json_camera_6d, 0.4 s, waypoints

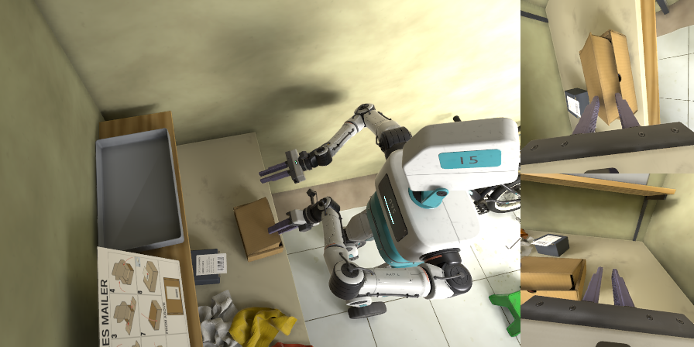R 11 15 1493, -92 32 22, -18 -85 49, 22. L 59 222 1414, -69 40 60, 70 18 69, 38. Base. Camera 2235, 2 -47 -88
{"right": {"position": [0.011, 0.015, 1.493], "rotation": [-0.346, -0.415, -0.842, -0.176, -0.852, 0.493], "gripper": 0.022}, "left": {"position": [0.059, 0.222, 1.414], "rotation": [-0.171, -0.898, 0.405, 0.700, 0.178, 0.691], "gripper": 0.038}, "base": [0.000, 0.000, 0.000]}

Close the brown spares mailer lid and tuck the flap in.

{"right": {"position": [0.011, 0.015, 1.493], "rotation": [-0.346, -0.414, -0.842, -0.176, -0.852, 0.492], "gripper": 0.022}, "left": {"position": [0.061, 0.225, 1.419], "rotation": [-0.164, -0.894, 0.417, 0.669, 0.210, 0.713], "gripper": 0.038}, "base": [0.000, 0.000, 0.000]}
